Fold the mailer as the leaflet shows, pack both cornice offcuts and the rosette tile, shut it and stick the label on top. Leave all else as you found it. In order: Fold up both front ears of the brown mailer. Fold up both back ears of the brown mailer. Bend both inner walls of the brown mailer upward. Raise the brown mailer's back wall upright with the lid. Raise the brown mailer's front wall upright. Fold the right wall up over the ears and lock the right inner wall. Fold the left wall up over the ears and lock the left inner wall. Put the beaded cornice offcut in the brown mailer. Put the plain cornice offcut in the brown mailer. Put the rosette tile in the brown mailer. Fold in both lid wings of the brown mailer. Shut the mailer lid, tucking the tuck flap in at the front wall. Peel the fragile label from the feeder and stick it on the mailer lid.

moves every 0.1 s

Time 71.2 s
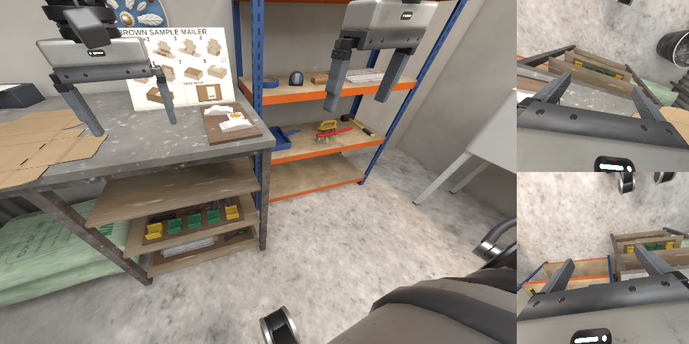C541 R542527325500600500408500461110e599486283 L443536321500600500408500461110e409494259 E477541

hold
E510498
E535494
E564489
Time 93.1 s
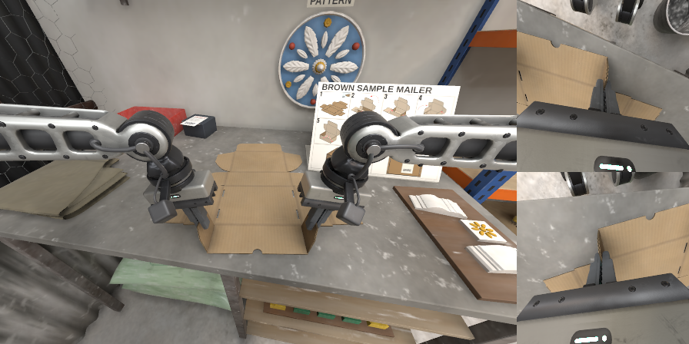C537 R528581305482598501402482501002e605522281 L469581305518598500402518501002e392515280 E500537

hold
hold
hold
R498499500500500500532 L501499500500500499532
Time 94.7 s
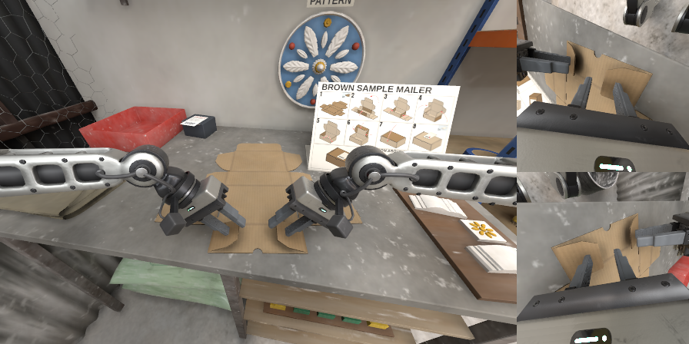C537 R510585306439579501421439501040e610534278 L486585306561579499421561501040e387529278 E500537

R497509500 L503509500
R501502500500500499500 L499501500500500501500
R510485500499500493500 L490485500500500507500e500483498
R521467501499500487516 L479467501500500513517
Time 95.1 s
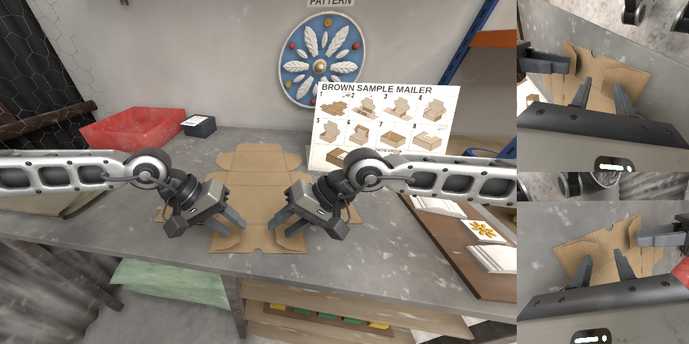C537 R511584306442582501418442501040e609533278 L485584306558581499419558501040e388527278 E500537

R526459506500500483500 L474459506500500517500
R527465514500500481500 L473465515500500519500
R527479527500500481500e486474510 L474478528500500519500
R526492537500500482500 L476491538500500519500
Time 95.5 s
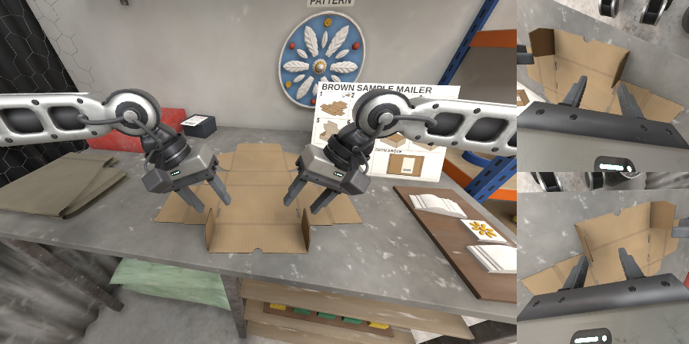C537 R522570312465594501406465501055e606521280 L474570313535594500406535501056e391515279 E500537

R523503544500500484500 L478504544500500516500
R520511547500500487500 L481512547500500512500e524496519
R517518548500500491500 L484518548500500509500
R515522548500500493500 L487521548501500507500
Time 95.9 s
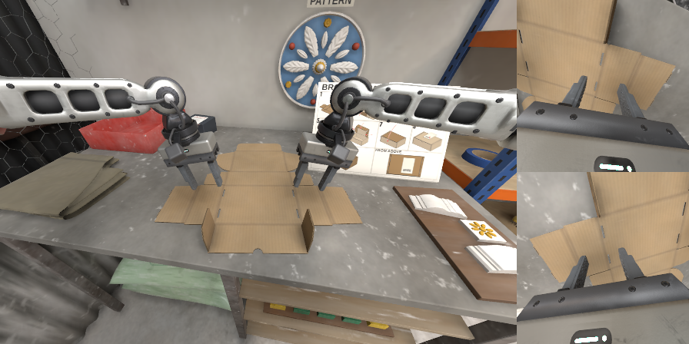C537 R531574331483599500401483501055e598520287 L466574332517599499401517501056e401514287 E500537

R514523548500500494500 L487524548501500506500
R513524547501500494500 L487524548500500506500
R512528545501500495500 L489528545500500505500
R511530540501500497500 L491530539501500503500
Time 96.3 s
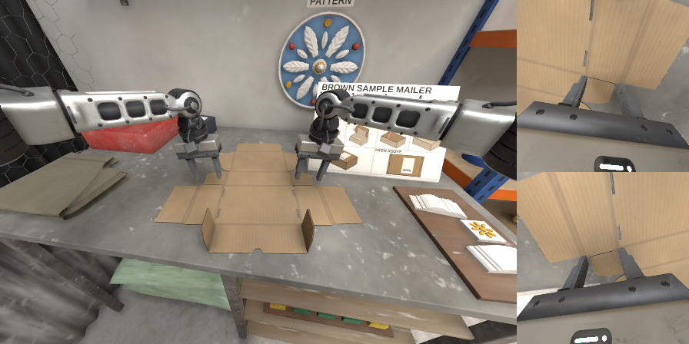C537 R537584351492600500400492501055e586525295 L460584352508600499400508501056e413520295 E500537

R507521524 L494521524
R502508509501500499500 L497508509
R500500501
L500500500
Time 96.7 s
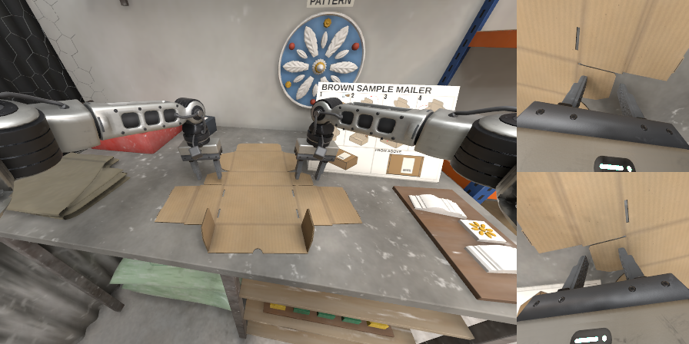C537 R539589357494600500400494501055e582528297 L459590358507600500400507501056e417524298 E500537

R500502500 L501501501
R498507502 L501506501500499501500
R496512503500500501500 L503512502
R492510502 L507510501
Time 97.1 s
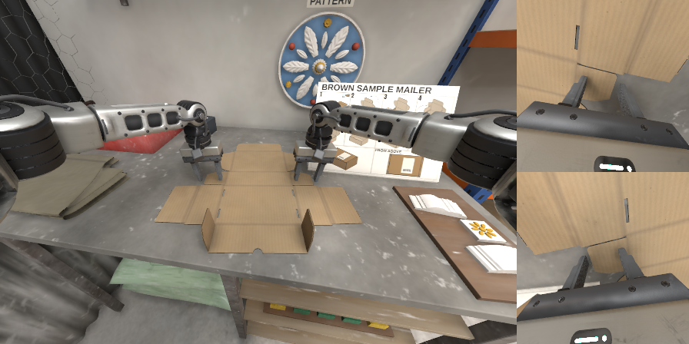C537 R538592358493600500400493501055e581530298 L459592359506600500400506500056e418526298 E500537

R491504501 L509503500
R491502501 L508501500
R493499500 L506498500
R493492500500499499500 L505491500500500501500
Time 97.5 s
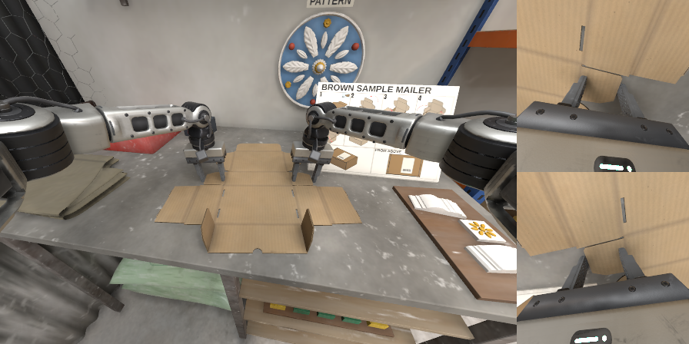C537 R536592358495600500400495501056e579530298 L461592359505600500400505500057e420526299 E500537

R492483500500499496500 L507483500501500504500
R488478500500500494500 L512478500501500507500
R486479500500500495500e483484503 L514479499500500506500
R496486499501499502500 L505486499500501498500
